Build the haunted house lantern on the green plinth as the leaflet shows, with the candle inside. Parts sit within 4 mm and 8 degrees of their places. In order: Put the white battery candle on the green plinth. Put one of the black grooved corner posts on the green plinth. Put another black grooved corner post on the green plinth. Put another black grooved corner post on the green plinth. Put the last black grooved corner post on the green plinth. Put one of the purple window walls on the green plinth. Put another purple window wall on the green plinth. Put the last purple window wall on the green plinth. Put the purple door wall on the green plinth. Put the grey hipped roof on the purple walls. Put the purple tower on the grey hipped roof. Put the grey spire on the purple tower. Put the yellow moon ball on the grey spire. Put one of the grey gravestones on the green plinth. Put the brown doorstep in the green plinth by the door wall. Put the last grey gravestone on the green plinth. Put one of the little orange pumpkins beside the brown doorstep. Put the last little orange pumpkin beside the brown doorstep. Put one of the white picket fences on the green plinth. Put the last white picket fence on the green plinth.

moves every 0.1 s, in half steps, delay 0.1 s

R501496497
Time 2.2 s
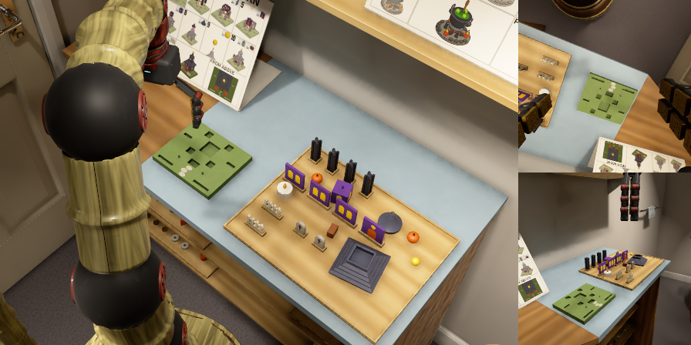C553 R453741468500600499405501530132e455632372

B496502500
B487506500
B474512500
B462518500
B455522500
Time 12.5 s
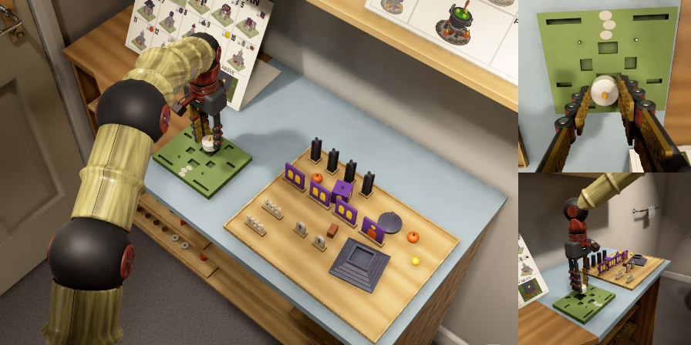C553 R470807511500600499425501566036e451686420

hold
R501500497
hold
hold
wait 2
R504496495
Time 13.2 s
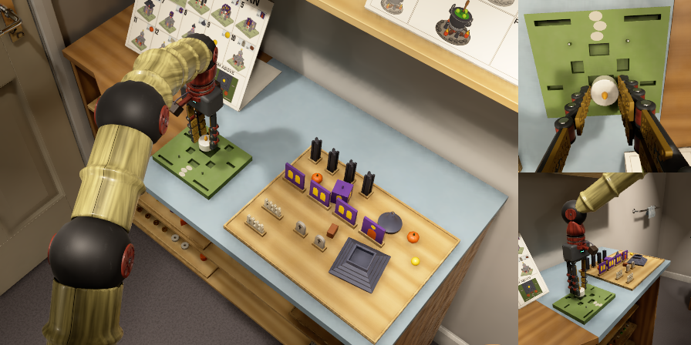C553 R468808512500600500425500566036e451688421

hold
hold
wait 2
R503500498
R503504498
R506506498
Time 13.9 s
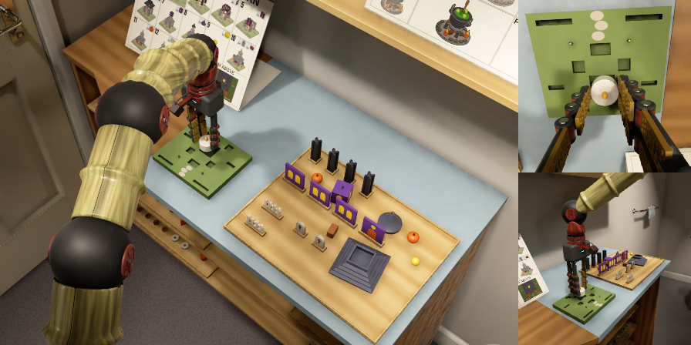C553 R469808512500600500425500566036e451688421

R506506498
R506504498502498499500
R503504498
R503504498
R502506496
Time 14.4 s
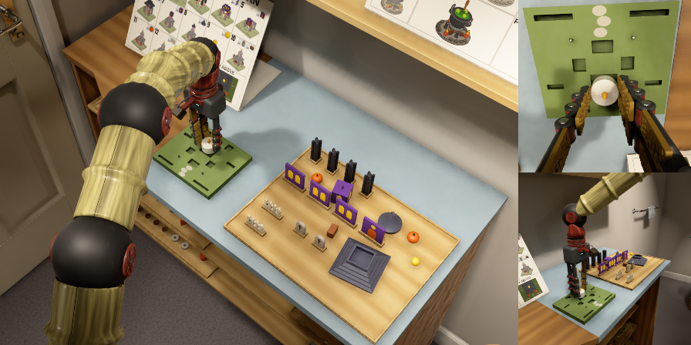C553 R470811512500600500425500566036e451689421

R502506496
R501506497
R501506497
R501506497
hold
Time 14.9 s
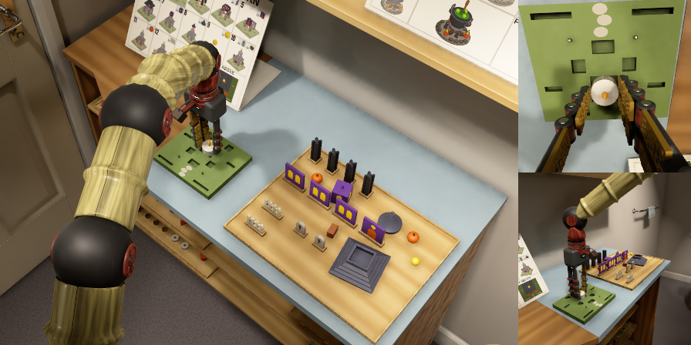C553 R470814512500600500425500566036e452690422

hold
hold
R501498497500500500510
hold
hold
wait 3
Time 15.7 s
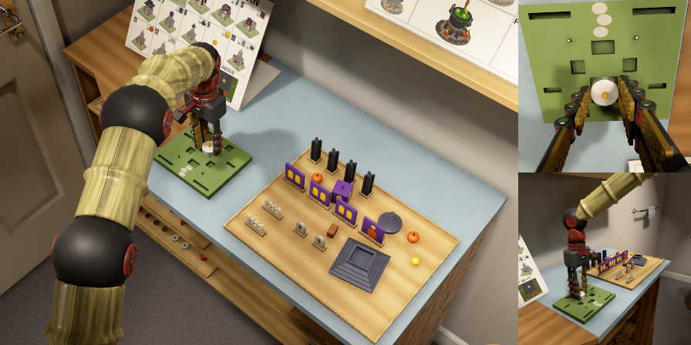C553 R470814512500600500425500566039e452691422

hold
hold
hold
hold
R501466497
R505438497
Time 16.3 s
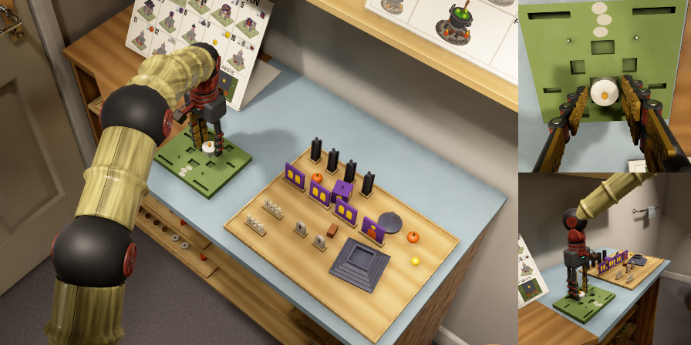C553 R470814512500600500425500566046e452691422

R518428495
R537448491500502500484
R565466490
R587474492
R606478488
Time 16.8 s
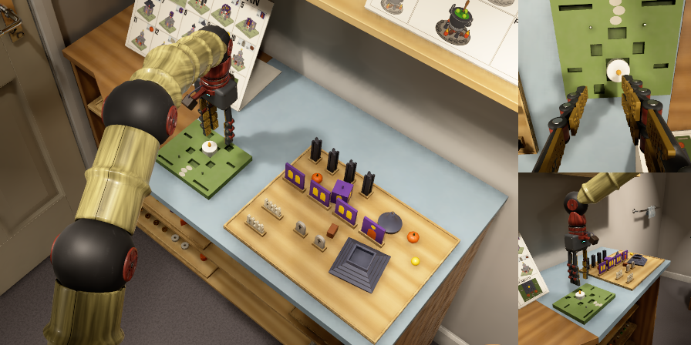C553 R480801511500600500425500566046e455685419

R612478486
R614478482
R615478484
R614478485500502500500
R614482485
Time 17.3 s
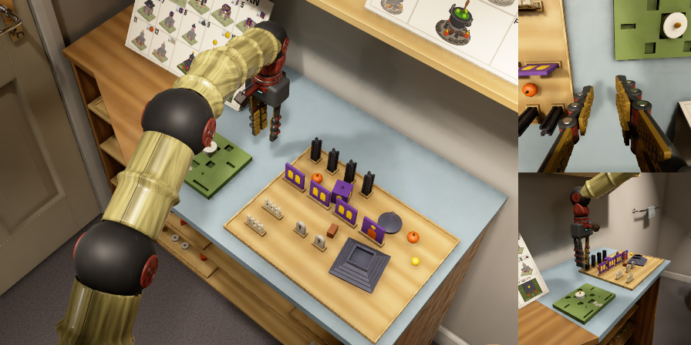C553 R508796508499600500425500566030e469687417

R606482488501502497500
R596484487
R571490489
R551498491
R527504495
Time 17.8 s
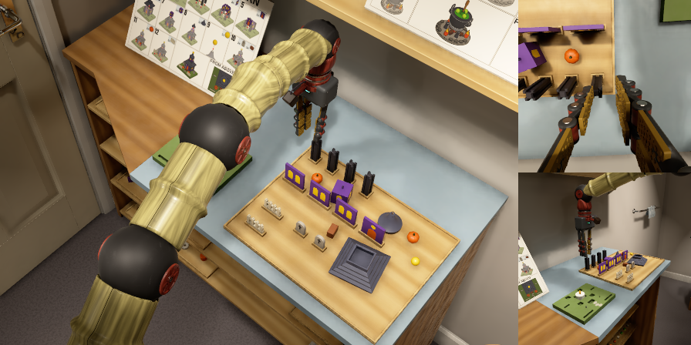C553 R532794505500600500426500567030e482695416

R514508496
R503504498
hold
hold
hold
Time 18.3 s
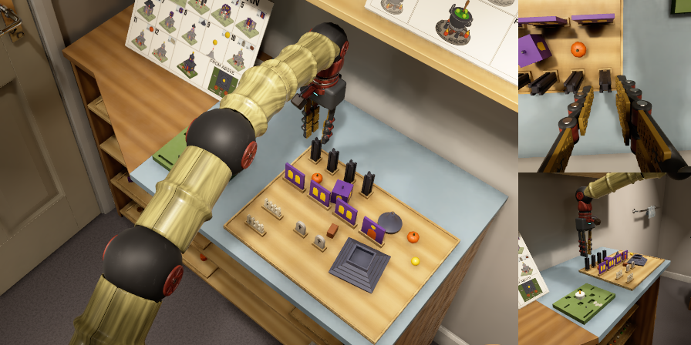C553 R536796504500600500426500567030e484698416

hold
hold
R496498498
R493496497
R493496497
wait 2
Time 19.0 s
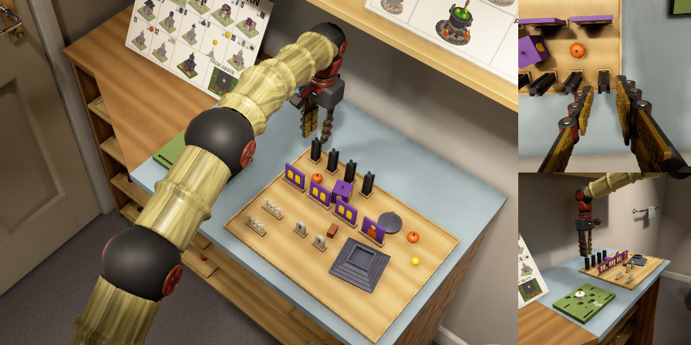C553 R535796505500600500426500567030e484698416

hold
R501506497
R502518499498500501500
R501532497
R499536498
R498530497
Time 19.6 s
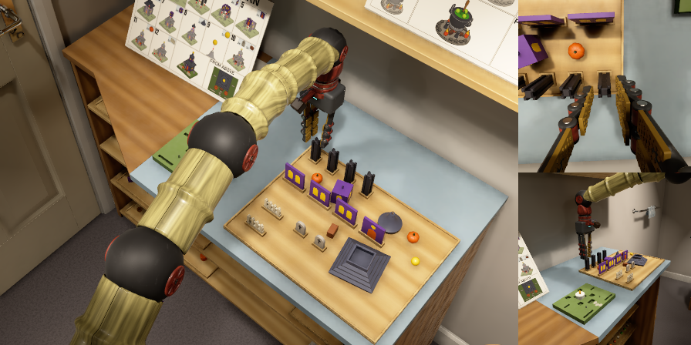C553 R535801505499600499426500567030e484701417

R498520497502500499483
R498508497
R496502498
hold
hold
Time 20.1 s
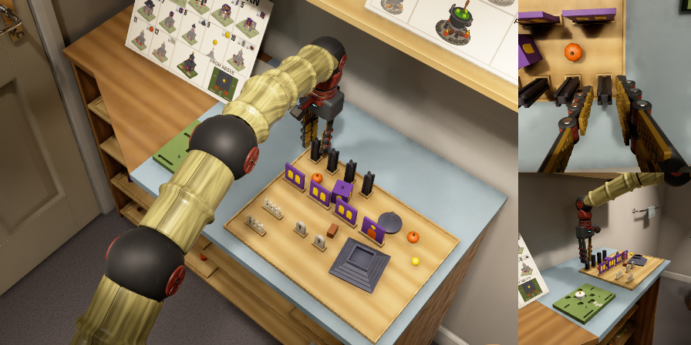C553 R535805505500600499426500567030e485704417

hold
hold
hold
hold
R498482497500500500495
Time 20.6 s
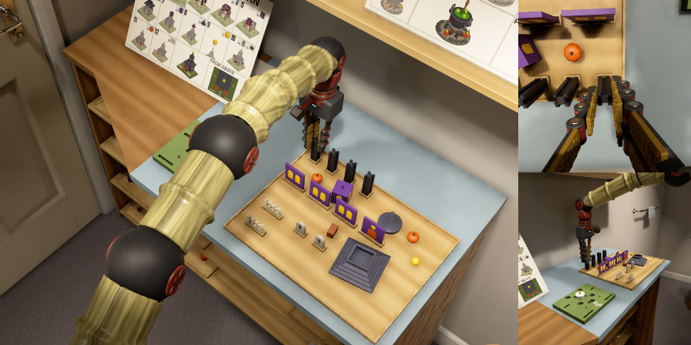C553 R535805505500600499426500567017e485704417

R493466497
R479456501
R459458507
R436470514
R417480522
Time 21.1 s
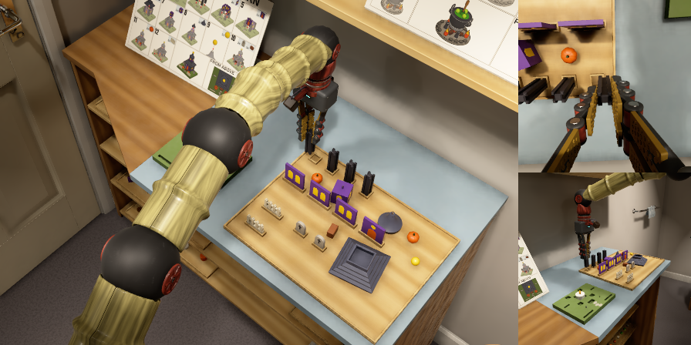C553 R530798506500600500426500567017e482699417

R402490524
R396492526501498502500
R394494527
R393494525
R396494526501500502500
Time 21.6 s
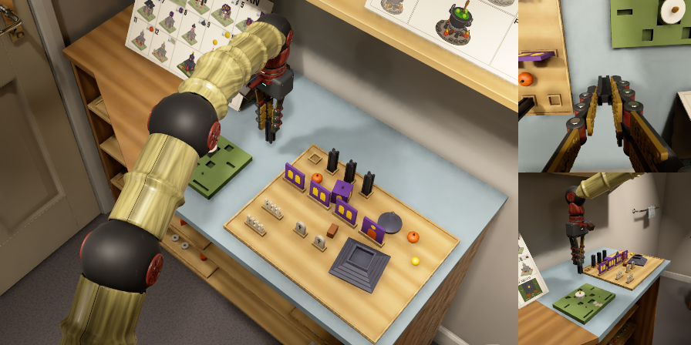C553 R505796514500600500426500567017e470693420

R396494526
R398494526
R400498525503498501500
R414502521
R431508515
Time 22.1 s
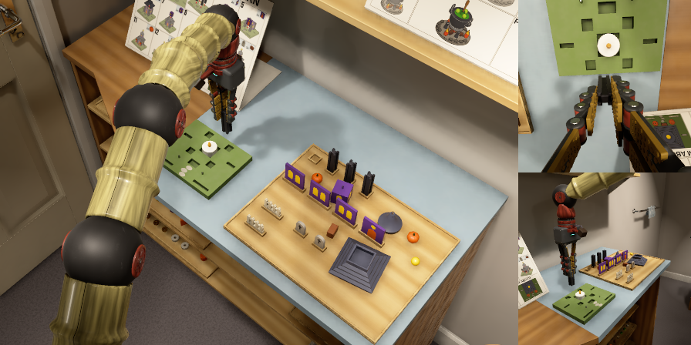C553 R479796522500600501425500566017e456691423

R456514509502500503500
R470516505
R487516501
R493516500
hold
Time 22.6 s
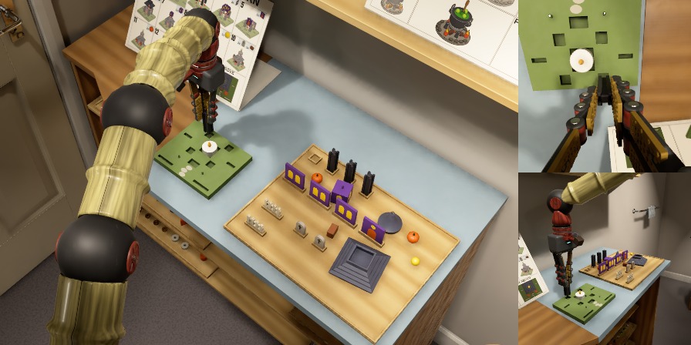C553 R469801524499600502425498566017e451694425

hold
hold
R501496494
hold
R502500496
R502504496
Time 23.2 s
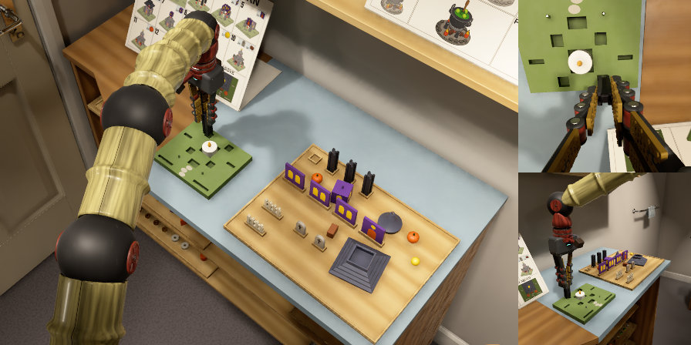C553 R469802524499600502425498566017e451694425

R502506496
R500506496
R501504497
R501506497
R501510497
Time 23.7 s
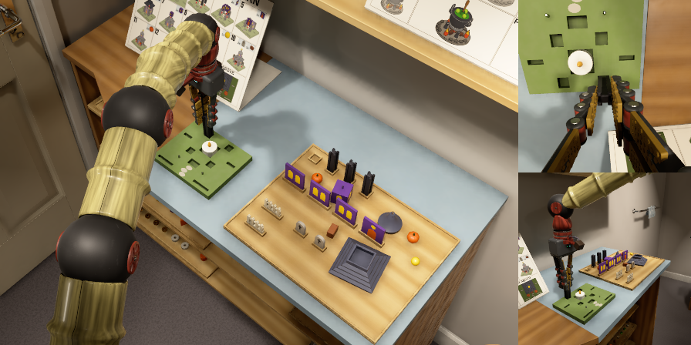C553 R469804524499600502425498566017e451695426

R498512497
hold
hold
R500496496501500502510
R501496497501500502509
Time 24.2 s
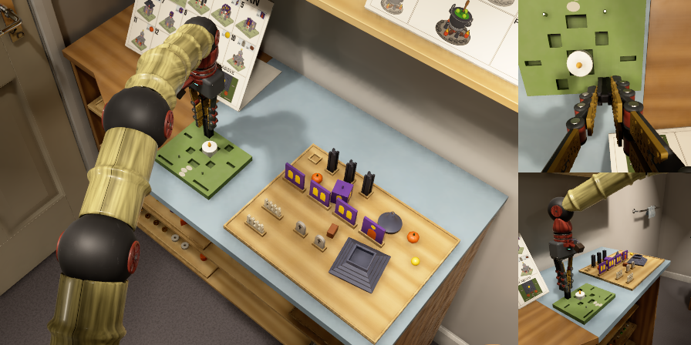C553 R469806524500600502425499566017e451696426

hold
hold
hold
hold
hold
